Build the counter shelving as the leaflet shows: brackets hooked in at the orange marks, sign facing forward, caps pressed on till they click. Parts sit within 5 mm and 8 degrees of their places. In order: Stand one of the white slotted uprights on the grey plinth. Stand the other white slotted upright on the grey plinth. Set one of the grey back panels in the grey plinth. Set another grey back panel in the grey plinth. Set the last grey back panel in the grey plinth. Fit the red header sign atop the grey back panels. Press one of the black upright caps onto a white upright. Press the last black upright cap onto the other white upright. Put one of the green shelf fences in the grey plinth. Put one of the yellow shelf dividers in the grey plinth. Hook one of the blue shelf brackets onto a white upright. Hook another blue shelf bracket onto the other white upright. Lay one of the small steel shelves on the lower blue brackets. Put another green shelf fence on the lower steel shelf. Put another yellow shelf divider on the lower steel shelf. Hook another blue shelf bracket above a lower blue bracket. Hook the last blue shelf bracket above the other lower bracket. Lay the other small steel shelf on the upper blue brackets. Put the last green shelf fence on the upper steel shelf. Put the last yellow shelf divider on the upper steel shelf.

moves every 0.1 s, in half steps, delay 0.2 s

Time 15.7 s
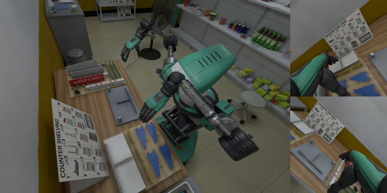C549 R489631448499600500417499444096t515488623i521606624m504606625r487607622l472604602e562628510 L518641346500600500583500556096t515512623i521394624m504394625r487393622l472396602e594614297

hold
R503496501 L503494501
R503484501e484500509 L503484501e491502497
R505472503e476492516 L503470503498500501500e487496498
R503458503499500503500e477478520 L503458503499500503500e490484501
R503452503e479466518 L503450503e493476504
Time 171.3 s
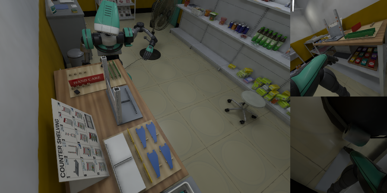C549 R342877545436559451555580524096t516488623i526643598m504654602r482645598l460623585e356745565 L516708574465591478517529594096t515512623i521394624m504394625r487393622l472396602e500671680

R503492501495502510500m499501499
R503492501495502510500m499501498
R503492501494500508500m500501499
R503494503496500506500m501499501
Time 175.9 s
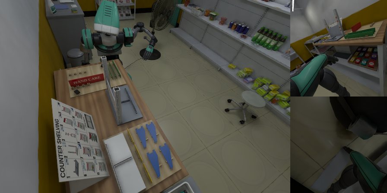C549 R342877542441561447554579530096t516488623i526643598m504655600r482645598l460623585e355745564 L516708574465591478517529594096t515512623i521394624m504394625r487393622l472396602e500671680

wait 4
R498500501
R501500502
hold
R503498501500500500500
Rm500498503
R503500501
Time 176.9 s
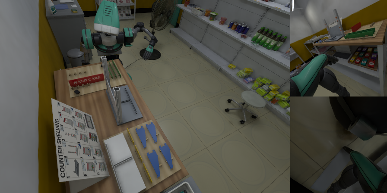C549 R342878542441561447554579530096t516488623i526643598m504655601r482645598l460623585e356745565 L516708574465591478517529594096t515512623i521394624m504394625r487393622l472396602e500671680

hold
R503500503500500500500m500498502
hold
R503500503m500499502
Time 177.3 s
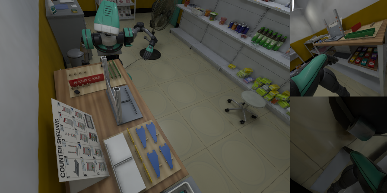C549 R342878542441561447554578530096t516488623i526643598m504654602r482645598l460623585e355745565 L516708574465591478517529594096t515512623i521394624m504394625r487393622l472396602e500671680

R503498503500500500500
hold
R503500501499500498500m500499501
R505502503501500497500
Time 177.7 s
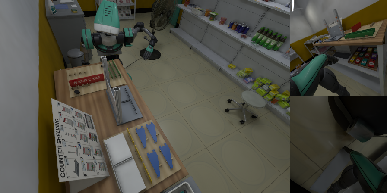C549 R343878543441562447555578531096t516488623i526643598m504652604r482645598l460623585e355745564 L516708574465591478517529594096t515512623i521394624m504394625r487393622l472396602e500671680

Rm500499500
R503500501
R503500503
R503500503502500499500m500501499
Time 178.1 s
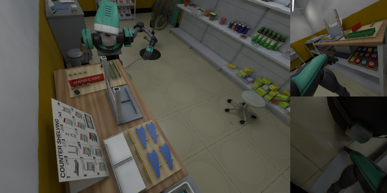C549 R343878543442563448555577531096t516488623i526643598m504649608r482645598l460623585e355745564 L516708574465591478517529594096t515512623i521394624m504394625r487393622l472396602e500671680

Rm500501499
Rm500501499
hold
hold
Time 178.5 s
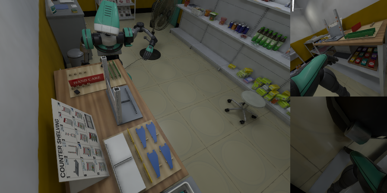C549 R344878544442563448556577532096t516488623i526643598m504647609r482645598l460623585e354745564 L516708574465591478517529594096t515512623i521394624m504394625r487393622l472396602e500671680

Rm500502498
hold
R500500500m500502498
Rm500502498
Rm500502498
Rm500502498
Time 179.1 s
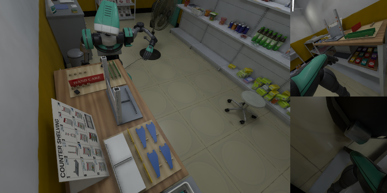C549 R344878544442563448556577532096t516488623i526643598m504649608r482645598l460623585e355745564 L516708574465591478517529594096t515512623i521394624m504394625r487393622l472396602e500671680

Rm500502498
Rm500502498
Rm500502498
Rm500502498
Rm500502497
hold
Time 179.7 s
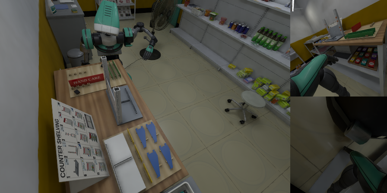C549 R344878544442563448556577532096t516488623i526643598m504653604r482645598l460623585e355745564 L516708574465591478517529594096t515512623i521394624m504394625r487393622l472396602e500671680

Rm500502497
R497498499496500501500m500502497
R497496497495500504500m500502497
R495496497496500506500
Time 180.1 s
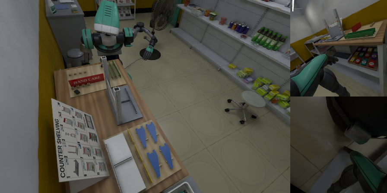C549 R344878544442563448556577532096t516488623i526643598m504651605r482645598l460623585e355745564 L516708574465591478517529594096t515512623i521394624m504394625r487393622l472396602e500671680

R497496497497500505500m500502497
R497498499m500502497
R497500497499500503500
R497502497m501502497
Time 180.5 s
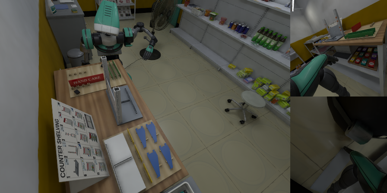C549 R343877543440560447553579530096t516488623i526643598m504651605r482645598l460623585e355745565 L516708574465591478517529594096t515512623i521394624m504394625r487393622l472396602e500671680

R497502497
R494502496m502502497
R494500496
R492500494
